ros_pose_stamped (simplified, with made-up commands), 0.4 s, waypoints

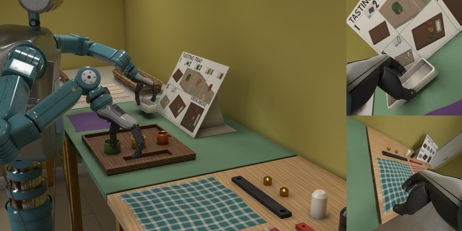R 368 -441 932, 1 1 -100, 82 -57 0, 52, tips 15 13 124, 21 80 125, 4 80 125. L 493 328 860, 0 0 -100, -96 -27 0, 47, tips 15 -11 124, 21 -72 125, 3 -73 126. Base. Camera 330 -1631 1400, 14 95 -30, 99 -15 -2
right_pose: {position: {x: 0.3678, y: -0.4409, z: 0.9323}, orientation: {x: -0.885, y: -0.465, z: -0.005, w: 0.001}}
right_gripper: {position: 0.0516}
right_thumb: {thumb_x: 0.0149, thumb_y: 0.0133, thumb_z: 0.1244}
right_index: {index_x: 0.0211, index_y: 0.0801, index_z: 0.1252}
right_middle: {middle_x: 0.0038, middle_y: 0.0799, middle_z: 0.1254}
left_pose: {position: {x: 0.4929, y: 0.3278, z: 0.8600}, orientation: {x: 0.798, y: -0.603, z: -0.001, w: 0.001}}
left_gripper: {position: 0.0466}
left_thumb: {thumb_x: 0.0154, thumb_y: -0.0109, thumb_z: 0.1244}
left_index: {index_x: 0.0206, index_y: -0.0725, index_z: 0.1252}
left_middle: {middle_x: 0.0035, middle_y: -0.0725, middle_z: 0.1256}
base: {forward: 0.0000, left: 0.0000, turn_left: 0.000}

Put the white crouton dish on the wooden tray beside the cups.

right_pose: {position: {x: 0.3677, y: -0.4410, z: 0.9322}, orientation: {x: -0.885, y: -0.465, z: -0.005, w: 0.001}}
right_gripper: {position: 0.0519}
right_thumb: {thumb_x: 0.0150, thumb_y: 0.0128, thumb_z: 0.1244}
right_index: {index_x: 0.0211, index_y: 0.0806, index_z: 0.1252}
right_middle: {middle_x: 0.0038, middle_y: 0.0801, middle_z: 0.1255}
left_pose: {position: {x: 0.4881, y: 0.2608, z: 0.9107}, orientation: {x: 0.725, y: -0.689, z: 0.000, w: 0.000}}
left_gripper: {position: 0.0316}
left_thumb: {thumb_x: 0.0162, thumb_y: -0.0312, thumb_z: 0.1215}
left_index: {index_x: 0.0202, index_y: -0.0596, index_z: 0.1222}
left_middle: {middle_x: 0.0039, middle_y: -0.0645, middle_z: 0.1234}
base: {forward: 0.0000, left: -0.0002, turn_left: 0.000}
